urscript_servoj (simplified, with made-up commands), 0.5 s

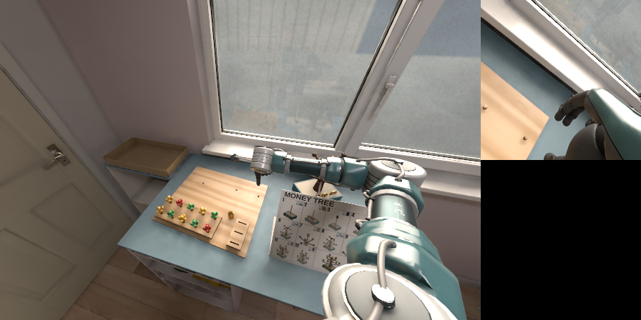R joints 61 72 -74 111 40 -81 90, 516 -373 1087, 0 -1 -100, 70 -72 1, 46, tips 15 17 124, 23 78 125, 6 79 126, -10 40 66, -21 39 59. Torso joints 885. Base. Head -30 40. Camera 127 -49 1616, 66 -38 -64, -50 -87 0
servoj([1.0668, 1.2596, -1.2904, 1.9363, 0.6960, -1.4114, 1.5624])
rq_move(132)
set_thumb([0.015, 0.017, 0.124])
set_index([0.023, 0.078, 0.125])
set_middle([0.006, 0.079, 0.126])
set_ring([-0.010, 0.040, 0.066])
set_little([-0.021, 0.039, 0.059])
set_torso([0.885])
set_base([0.000, 0.000, 0.0000])
set_head([-0.5238, 0.6967])

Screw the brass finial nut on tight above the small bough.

servoj([1.0023, 1.0972, -1.3920, 2.0171, 0.5383, -1.3464, 1.5588])
rq_move(125)
set_thumb([0.015, 0.015, 0.124])
set_index([0.024, 0.078, 0.126])
set_ring([-0.009, 0.040, 0.066])
